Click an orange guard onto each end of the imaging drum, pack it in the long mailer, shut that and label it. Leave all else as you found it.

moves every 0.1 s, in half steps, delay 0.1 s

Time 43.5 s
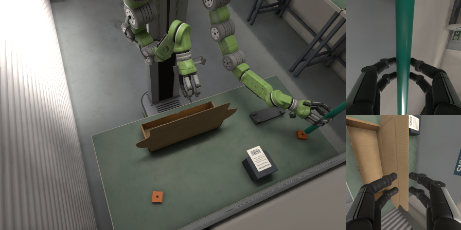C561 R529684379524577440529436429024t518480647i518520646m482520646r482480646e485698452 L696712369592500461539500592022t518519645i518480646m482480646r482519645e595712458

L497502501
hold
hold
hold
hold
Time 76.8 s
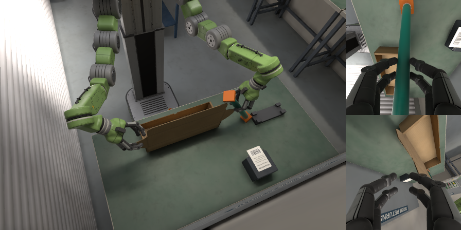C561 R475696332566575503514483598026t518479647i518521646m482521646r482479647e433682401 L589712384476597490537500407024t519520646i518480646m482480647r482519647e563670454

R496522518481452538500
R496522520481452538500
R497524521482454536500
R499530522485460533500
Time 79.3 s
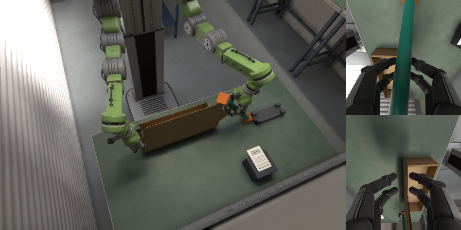C561 R473721338524597510463500593026t518479647i518521646m482521646r482479647e445678406 L583721382476597491537500407024t519520646i518480646m482480647r482519647e561676454

R502510505t500505500i500495500m500495500r500505500 L495510502t500494498i500509497m500509497r500492497
Lt500499500i500502500m500502500r500498500
Rt500505500i500495500m500495500r500505500 Lt500498501i500503501m500503501r500497501
Rt500505500i500495500m500495500r500505500 Lt500499502i500501502m500502502r500499502
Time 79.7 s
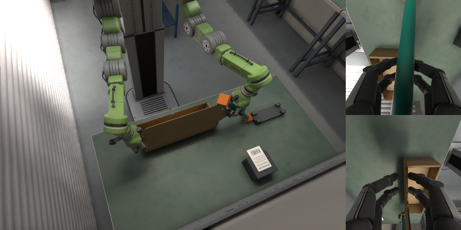C561 R474723338524597510463500593016t518484647i518516647m482516647r482484647e446680407 L582723382476597490537500407017t519517646i518484646m482484646r482515646e560679454

Rt500505500i500495500m500495500r500505500 Lt500497501i500503501r500496501
Rt500505500i500495500m500495500r500505500 Lt500496500i500505500m500505500r500495500
Rt500505500i500495500m500495500r500505500 Lt500495500i500505500m500506500r500494500
Rt500505500i500495500m500495500r500505500 Lt499500500i500506500m500501500r500494500
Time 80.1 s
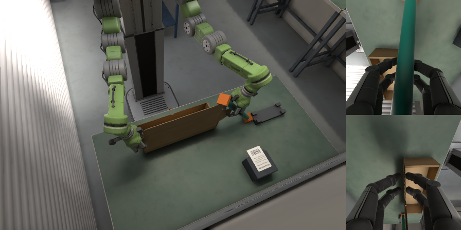C561 R474723338524597510463500593006t518489647i518511647m482511647r482488647e446680407 L583723382476597490537500407011t519514647i518487647m482487647r482511647e560679454

Rt500505500i500495500m500495500r500505500 Lt500501500i500500499r500494500
Rt500500499i500495500m500495500r500505500 Lt500497499i500504498m500505498r500496498
Rt500504498i500494497m500494497r500505497 Lt500490497i500511495m500513495r500490495
Rt500509496i500486493m500486493r500512494 Lt500486495i500518492m500520491r500484491
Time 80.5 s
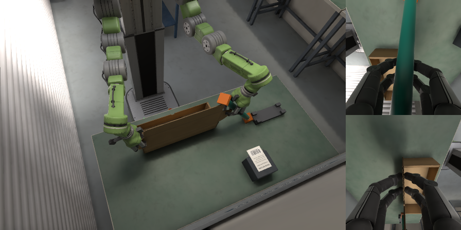C561 R474723338524597510463500593001t518492647i518508648m482508648r482492647e446680407 L583723382476597490537500407007t518512646i518490646m482490647r482506647e560679454

Rt500515493i500481489m500481489r500518489 L500498504t500487494i500518491m500520490r500482490
R499498508498510499500m500481490r500518490 L500498509500492500500t500490495
R496498514498526499500 L498496514500476500500i500515492
R495498517500540500500r500517491 L495496517500460500500
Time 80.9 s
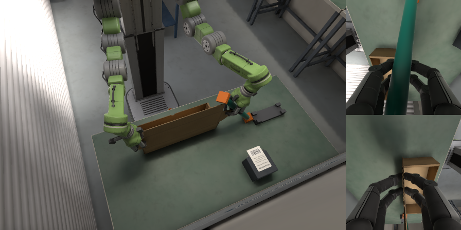C561 R474723339525597508468500595000t518493646i518507646m482507646r482493646e445681408 L582724382477597489542500409000t518508645i518494645m482492646r482506646e560679455

R495498522500552500500 L492496518500448500500
R497498523500560500500 L487496519500440500500
R498498523500564500500 L484498517500436500500
R503498523500566500500 L483498514500434500500
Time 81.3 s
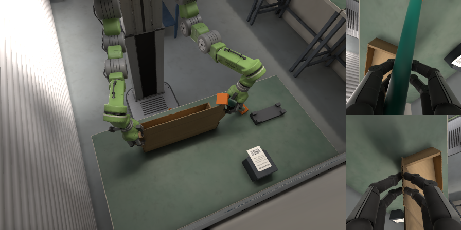C561 R473723342526597498507501600000t518493646i518506646m482508646r482493646e444687415 L581723385483597481574500433000t518508645i518495645m482492646r482506646e556684461

R506498522500566500500 L482498512500434500500i500513494
R509498519501566498500 L480498511500436500500
R512498518501566498500 L479498508501436503500
R513500519500564500500 L477500507499436502500
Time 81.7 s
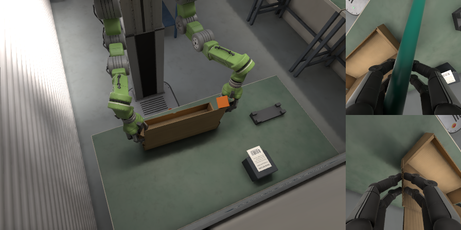C561 R474723346522597486553500585000t517493646i518506646m482509647r482492646e445692424 L577723387494596474597499475000t518508645i518495645m482493646r482506646e549689468

R513500519496562498500i500484491m500479489r500520490 L478500506497438501500
R513502521492558494500 L479502508494442499500
R509504524488552493500 L477506512487448499500
R505510528481544487500 L477510518479456497500
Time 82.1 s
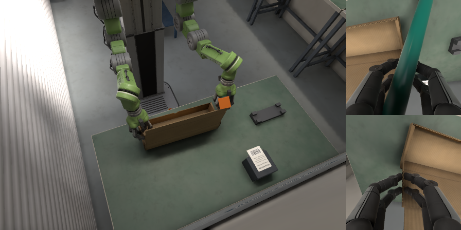C561 R476724350515595474584501554000t517493646i518506646m482509647r482491647e447696432 L573723388507595470598499519000t518509645i518495644m482493646r482506646e543691473

R501514533472536483500 L478514525471466496500
R494522539462524481500 L479522532460476491500
R489532541454512480500m499482491 L480528539452486485500
R486542542450504480500 L482536540446494483500
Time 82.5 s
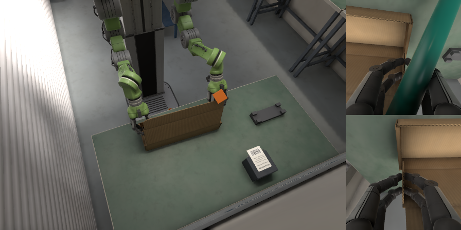C561 R476726356519584450594499534000t517493646i518506645m482506646r482492646e444709448 L569727393521585451591501541000t518509645i518495644m482493646r482506646e535703487

R484550541446502478500 L483542538443500479500
R487556536448500479500 L488546532446500478500i500512494r500481489
R487558529451500483500 L491546525448500479500
R490556522458500486500 L493540516457500483500
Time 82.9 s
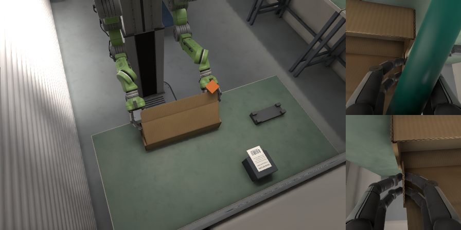C561 R473734363531550419594495534000t517493646i518507645m482507646r482493646e432726483 L566736401534551421591504541000t518509645i518495645m482493646r482507647e523720522

R494550515471500492500i500482491 L496532509468502488500
R494540508485500495500 L497522501482502492500
hold
Li500513493m500516491r500479488
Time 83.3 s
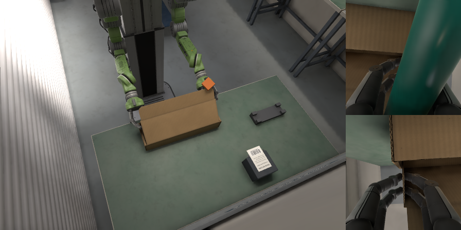C561 R473737365534535413594495534000t517493646i518507645m482507646r482493646e429728491 L565739403535536414592505540000t519508645i518494645m482494646r482507647e521722530

R500524500502500501500
hold
hold
Rm500481490
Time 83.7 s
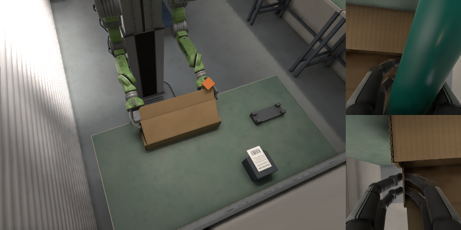C561 R473737365534534412594495534000t517493646i518507645m482507646r482493646e429728492 L565739403535536413592505539000t519508645i518494645m482494646r482507647e521722530

Rt501506498i500489496m500488495r500511495
Rt501480506i500518506m500517505r500482505
Rt501440502i500553505m500561502r500439502
Rt501414484i500586490m500585489r500415489
Rt500430479i500576482m500572483r500428483
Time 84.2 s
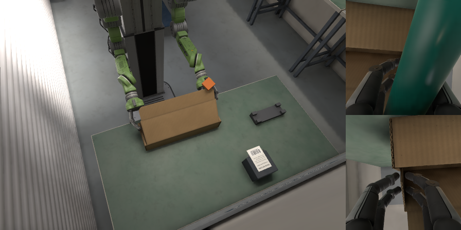C561 R472739366533536413594495534033t518473652i518521651m482522651r482477651e429728493 L565738403535535413592505539000t518508645i518494645m482494646r482507647e521722530

Rt500461480i500546482m500542482r500458482
Rt500485489i500524484m500523485r500477485
Rt500491493
Rm500507494
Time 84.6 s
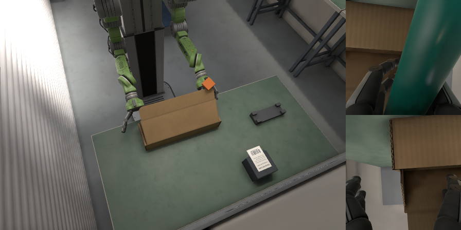C561 R472739365533535413594495534126t518405633i518596634m482596634r482405634e429728493 L565738403535535413592505539000t518508645i518494645m482494646r482507647e521722530

Rt500498497
Rt500500499
Lm500516492r500478487
L500502496500500500500
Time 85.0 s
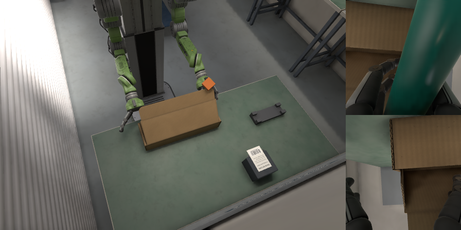C561 R472740365534535413594496534126t518399627i518602629m482602629r482398629e429728493 L565738403535535413592505539000t518508645i518494645m482494646r482507647e521722530

hold
hold
hold
hold
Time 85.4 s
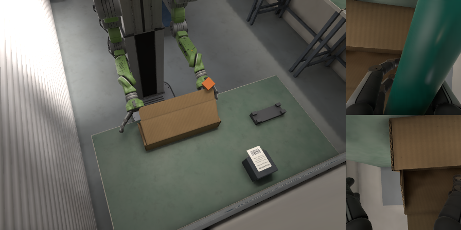C561 R472740365533536413594495534126t518399627i518602629m482602629r482398629e429728492 L565738403535535413592505539000t518508645i518494645m482493646r482507647e520722531

L500500500
hold
hold
hold
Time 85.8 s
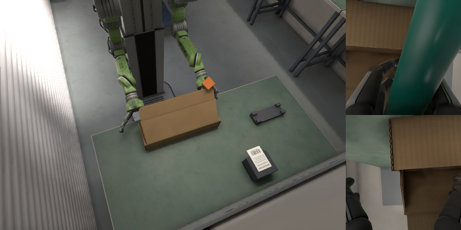C561 R473740365533536413594495534126t518399627i518602629m482602629r482398629e429728492 L565738403535536413592505539000t518508645i518494645m482493646r482507647e520722531

hold
L499498502
hold
L500500500
hold
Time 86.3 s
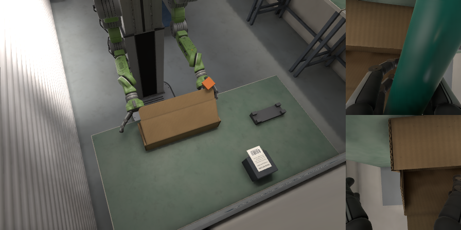C561 R473740365533536413594495534126t518399627i518602629m482602629r482398629e429728492 L565737404535536413592505539000t518508645i518494645m482493646r482507646e520722531

R499500502502500501500t500502501i500498501m500498501r500502501 Lt500493497i500511495m500514493r500481489
R499496502511500505500t500507506i500492505m500491505r500508505 Lt500497499i500505498m500506497r500492496
R501492503524502510500t500508507i500491506m500491506r500509506 Lt500501500i500499500m500499500r500501500
R501490503538502517500t500505503i500494504m500494504r500506504 Lt500501500m500499500r500501500
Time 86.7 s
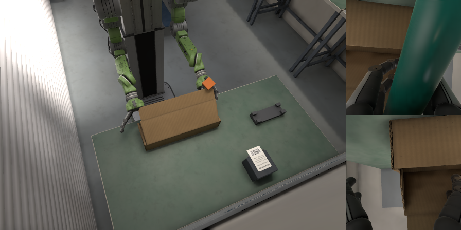C561 R473739365532544416594496533126t518405632i518596633m482595633r482404633e430727490 L565737404535536413592505539000t518509645i518493645m482492646r482508647e520722531

R501488503552502521500t500501501i500499500m500499501r500500499 L499500502500500500500t500502500i500498500m500499500r500502500
R499488502555496524500t500504504i500496502m500496503r500503501 L495500511509502500500t500502500i500498500m500498500r500502500
R497488503550486524500t500502503m500496502 L491496526520508500500t500504499i500495500m500495499r500505499
R494492504538470519500t500504504i500496503r500505503 L476476549527516494500t500512500i500489501m500486500r500513499
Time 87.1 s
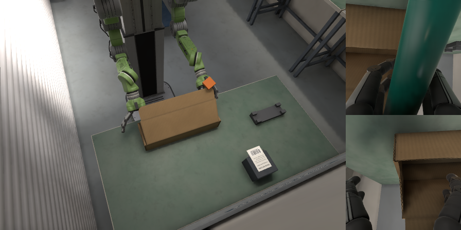C561 R473738366524576439593500536126t518409635i518592635m482592636r482407634e436722472 L564738406533542415593502537005t518512645i518491645m482490646r482512647e520721532

R492496503525452513500t500502501m500498501 L458454565530522482500t500512501i500487502m500483500r500515499e491484535
R488498501514442508500e502488466 L446442548526526470500t500508501m500485500r500514499e504502526
R485500495509440504500 L439442515520530461500i500494501m500492500r500509499e518504504
R483504488504440500500 L439442484512534457500i500497500e525502483
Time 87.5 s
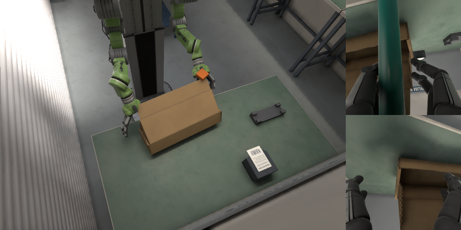C561 R471738367537584461572500570126t518411637i518590637m482590637r482410636e436717460 L553727415527551419596477518028t518523646i518479647m482474646r482529646e520719537

R479506482500442496500 L441448470510536457500m500502501r500498500
R476510481497442492500 L441448465511536455500m500504501r500495501
R477506479496442489500 L436442463511534455500r500494501
R480506480497442488500 L431438463511532459500r500495501
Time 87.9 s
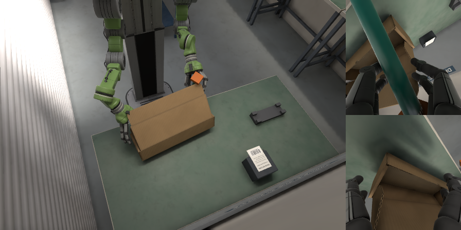C561 R467740363553582478539499592126t518411636i518590637m482590637r482410636e434714452 L542718408523550417586450494030t518523646i518477647m482475647r482527646e524719532

R486508478497442488500 L426434461511530461500r500496500
R496512474498442486500 L425438456511524461500r500497500
R506516472499444482500 L425442452509520460500r500499500
R518524475501446483500 L431446452509518456500
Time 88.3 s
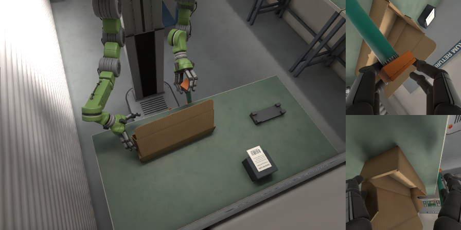C561 R465742358566575504496499600126t518410636i518590637m482590637r482410636e430708435 L526704399522551417564428473031t518523646i518476647m482477647r482522647e525717516

R527530479500450485500t500501501i500496503m500498502 L438454457508516451500i500502500r500501500
R539536495500464489500t500506505i500491506m500492506r500508506 L453470468509516454500
R545540513499482497500t500511508i500486509m500487509r500512509 L468486479510514457500
R543536521499494502500t500512507i500486507m500486508r500512508 L480504491508510466500i500503500
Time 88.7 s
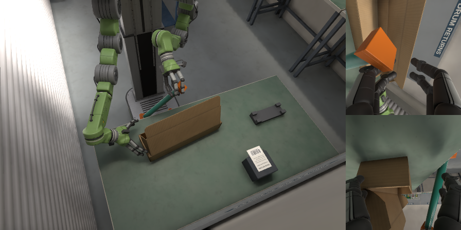C561 R471749355569567526465500594126t518414639i518585640m482586640r482411637e430700417 L514696389530548417532413461031t518523646i518476647m482477647r482523647e519713500

R532532521501498503500t500512506i500486505m500485505r500516509 L488516497504506480500
R523532517t500509503i500487502m500485502r500506502 L496518498504504491500
Rt500506502i500493501m500493501r500507503 Li500503499
Rt500504500i500495500m500494500 Li500503499
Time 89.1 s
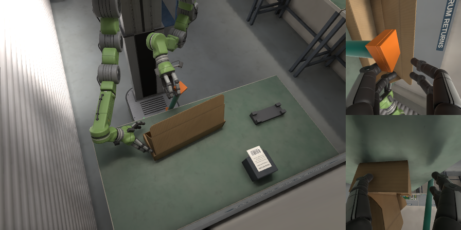C561 R476752357570567523464505593124t518428646i518568647m482567646r482404633e433703419 L511699389533547418517412456031t518523646i518476647m482477647r482523647e517713497

Rt500503500i500496500m500497500r500513509
Rt500503500m500496500
Rt500504500
Rt500502500r500512508 L503500499500500500500
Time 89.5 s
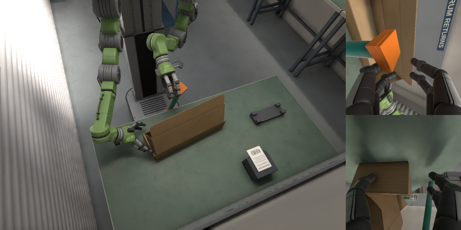C561 R476752357571567522464507593115t518432647i518563647m482563647r482404633e433705420 L511699388533547418518412456030t518523646i518477647m482477647r482523647e517713497

Rt500502500
Rr500511507
Rt500501500r500502502
Rt500501500r500499499
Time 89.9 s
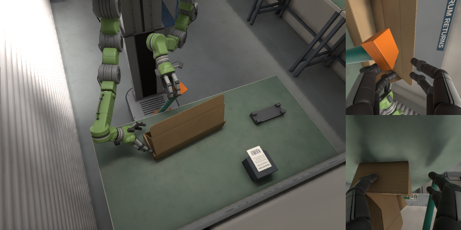C561 R476752357571567522464507593112t518435647i518563647m482563647r482404633e433705420 L511699388533547418517412457030t518523646i518477647m482477647r482523647e517713497

Li500502499
Rt500501500r500501500
hold
Rt500505502i500488502m500488502r500509507
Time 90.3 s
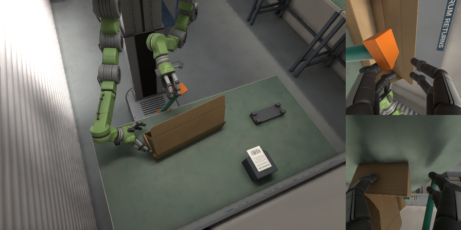C561 R476752357570567522464507593112t518435647i518563647m482563647r482402631e433705420 L511699388533547418517412457030t518523646i518477646m482477647r482523647e517713497

Rt500515503i500473502m500473502r500521512
Rt500524503i500461499m500461499r500533516
Rt500523501i500469498m500469498r500535516
Rt499522499r500541516
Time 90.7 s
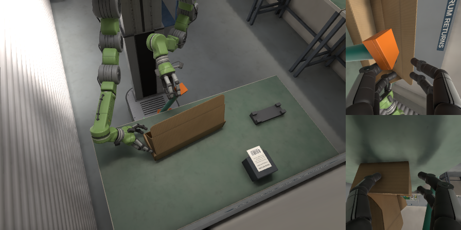C561 R476752356571567522465507593062t519451649i518529647m482529647r482408635e433704420 L511699388533547418517412456030t518523646i518477646m482477647r482523647e517713497

Rt499508499i500503501m500503501r500537515 Li500501500
Rt499500499i500507500m500507500r500530514
Rt500499498i500510500m500509500r500527513 L506496496502498501500
Rt500486499i500523501m500522501r500526513 L514492484504496502500
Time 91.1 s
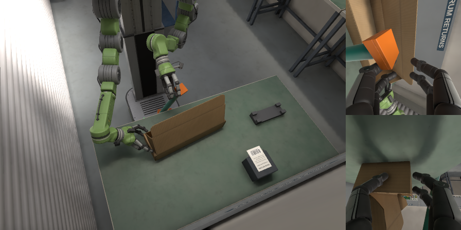C561 R476752356571567522465507593055t519458648i518529647m482530647r482408636e433704420 L511699388533547418518412456030t518523646i518477646m482477647r482523647e517713497

Rt500486499i500523501m500523501r500525513 L522490470505494502500
Rt500491499i500516499m500516499r500539513 L526488461509492504500
Rt500495499i500512498m500512498r500548511 L528486456509490504500
Rt500491500i500512499m500512499r500549512 L524488465507492503500
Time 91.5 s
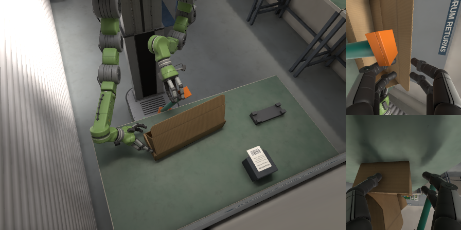C561 R476751356571567522465507593089t519446647i518550648m482550648r482408636e433704420 L516697381536552422522414453030t518523646i518477646m482477647r482523647e516710490

Rt500491500i500512499m500512499r500551511 Li500500501
Rr500533506
Rr500495501 L501496507
Ri500501500m500501500r500483500
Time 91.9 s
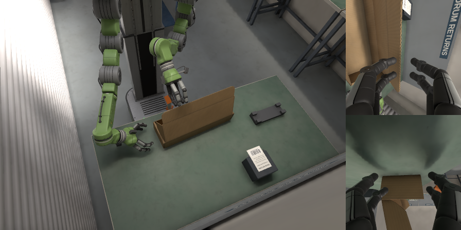C561 R478755358568568526463501593109t519437647i518562647m482562647r482457647e434704419 L519696377538554425524416451030t518523646i518477647m482477647r482523647e515707485

Rr500482499
hold
hold
hold
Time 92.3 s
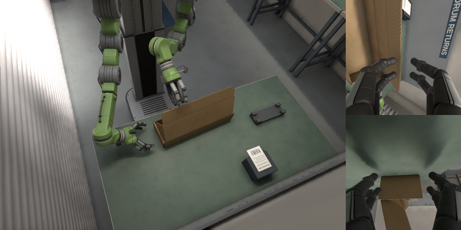C561 R477755358568568527463500593110t519437647i518563647m482563647r482438647e434703418 L518696378538554425524416452030t518523646i518477647m482477647r482523647e515707485

hold
hold
L500498504
hold
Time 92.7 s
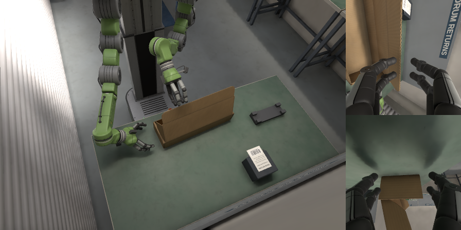C561 R477755358568568527463500593110t519437647i518563647m482563647r482438647e434703418 L518696378538554425524416452030t518523646i518477647m482477647r482523647e515707485

hold
hold
L510496493502498501500
L516496483504496502500
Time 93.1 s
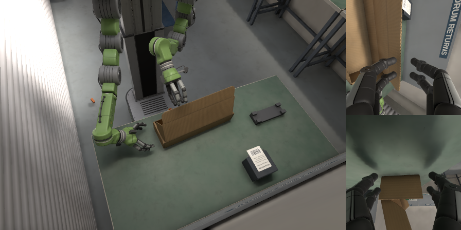C561 R477755358568568527463500593110t519437647i518563647m482563647r482438647e434703418 L519696377538555425524416451030t518523646i518477647m482477647r482523647e515706484

L521508472504496502500
L521522468503498503500
L519530471
L513532480500500500500
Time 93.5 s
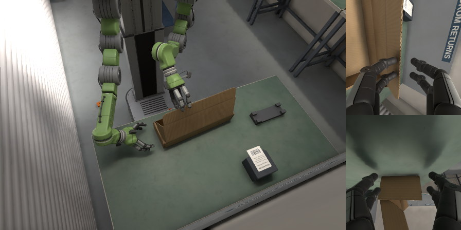C561 R477755358568568527463500593110t519437647i518563647m482563647r482438647e434703418 L522699371538557427527418450030t518523646i518477647m482477647r482523647e515705480

L511526485
L508520491t500498501i500504500m500504500r500497500
L505510498t500496501i500506500m500506500r500495500
L502502501i500506500r500495500
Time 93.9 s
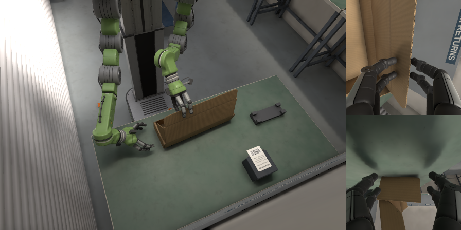C561 R477755358568568527463500593110t519437647i518563647m482563647r482438647e434703418 L525705367539557427527418450027t518522647i518479647m482479647r482522647e516706479

Lt500494500i500507500m500501500r500495500
Lt500494500i500507500r500495500
Lt500494500i500507500r500495500
Lt500494500i500502499r500495500
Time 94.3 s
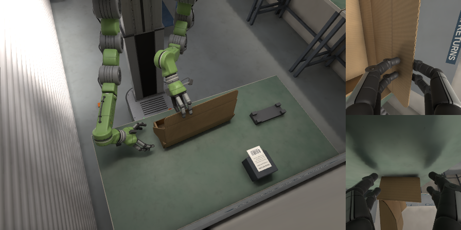C561 R477755358568568527463500593110t519437647i518563647m482563647r482438647e434703418 L524705367539557427527418450014t518516647i518485648m482481647r482516647e516706479

Lt500500499r500495500
Lt500500499r500495500
Lr500495500
Lr500494500
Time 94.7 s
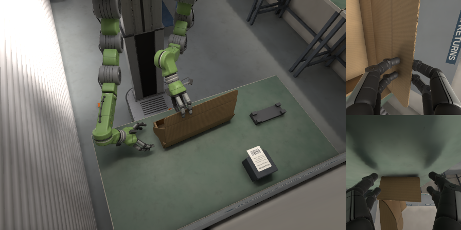C561 R477755358568568527463500593110t519437647i518563647m482563647r482438647e434703418 L524705367539557427527418450014t518515647i518485647m482481647r482511647e516706479

Lr500494500
Lt500494498i500510496m500510497r500492496
Lt500483492i500525488m500525489r500479487
Lt500475486i500537477m500536480r500468477
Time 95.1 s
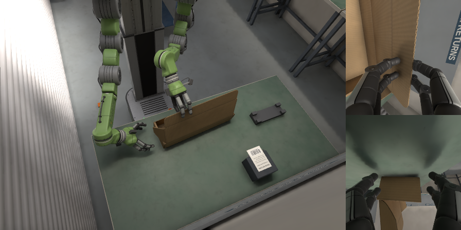C561 R477755358568568527463500593110t519437647i518563647m482563647r482438647e434703418 L524705367539557428527418450007t518510645i518488646m482487645r482505646e516706479

Lt500478487i500538475m500533480r500466474
L499504506495500498500t500481489i500533478
L488520527473498486500t500482490m500530482
L479534548452498475500
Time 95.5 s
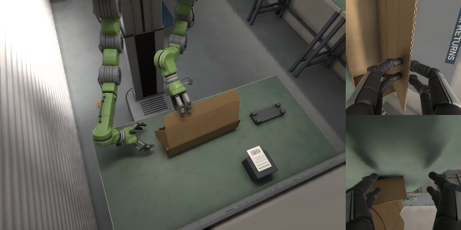C561 R477755358568568527463500593110t519437647i518563647m482563647r482438647e434703418 L524705368540554426526416453000t518507643i518492645m482490644r482504644e516707479

L480534546447500472500i500532479
L486536531451502472500m500528483r500467476
L491544520455500474500
L494552515456500476500
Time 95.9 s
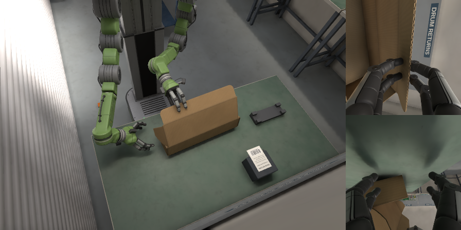C561 R477754359568568527463500593110t519437647i518563647m482563647r482438647e434703418 L520710376548510413506401491000t518507644i518493644m482492643r482505645e519723500

L496558509451500472500
L497564507448500468500t500481489m500527483r500467477
L496566505460502476500
L498564499480502487500
